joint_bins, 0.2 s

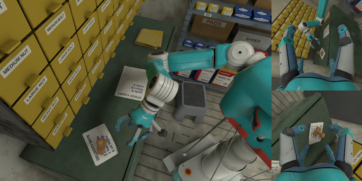R joints 59 46 -28 111 53 -100 88, 550 -222 948, 54 10 -84, 71 -59 38, 75, tips 0 -44 123, 44 0 123, 0 44 123, -44 0 123. L joints 45 18 6 97 -72 93 -151, 446 106 1044, -20 -98 -7, -92 21 -32, 126, tips 0 73 123, 73 0 123, 0 -73 123, -73 0 123. Torso joints 347. Camera 666 -7 1545, -30 -50 -81, -89 45 4

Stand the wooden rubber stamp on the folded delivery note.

124 129 129 140 122 130 134 153 128 128 128 128 128 128 128 128 128 128 128 128 128 128 128 128 128 128 128 255 128 128 128 128 128 128 128 128 128 128 128 128 128
